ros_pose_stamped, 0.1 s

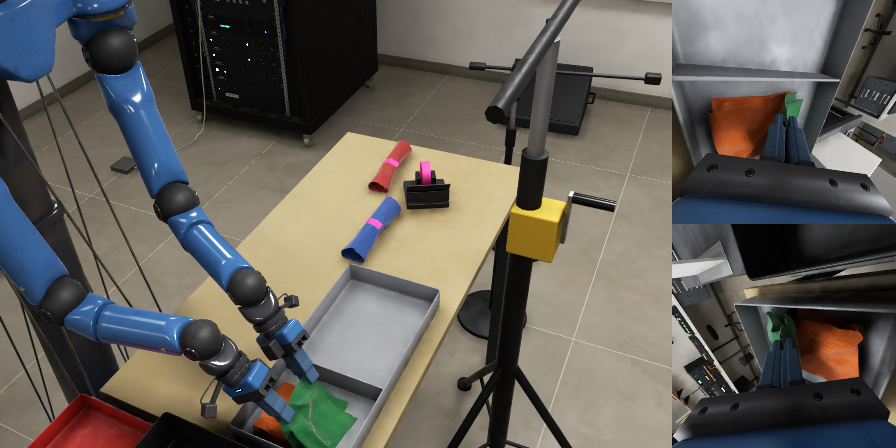R 679 -146 80, 64 11 -76, -76 1 -65, 3. L 674 -43 79, 59 -7 -80, 81 -1 59, 7. Base. Camera 1206 -812 1165, -40 69 -60, 89 46 -6
right_pose: {position: {x: 0.6788, y: -0.1461, z: 0.0805}, orientation: {x: -0.674, y: 0.651, z: -0.205, w: 0.282}}
right_gripper: {position: 0.0034}
left_pose: {position: {x: 0.6737, y: -0.0431, z: 0.0793}, orientation: {x: 0.685, y: 0.658, z: 0.196, w: 0.243}}
left_gripper: {position: 0.0072}
base: {forward: 0.0000, left: 0.0000, turn_left: 0.000}

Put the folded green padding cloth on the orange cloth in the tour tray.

right_pose: {position: {x: 0.6683, y: -0.1459, z: 0.0696}, orientation: {x: -0.673, y: 0.650, z: -0.207, w: 0.285}}
right_gripper: {position: 0.0000}
left_pose: {position: {x: 0.6635, y: -0.0425, z: 0.0685}, orientation: {x: 0.684, y: 0.657, z: 0.199, w: 0.246}}
left_gripper: {position: 0.0051}
base: {forward: 0.0001, left: 0.0000, turn_left: 0.000}
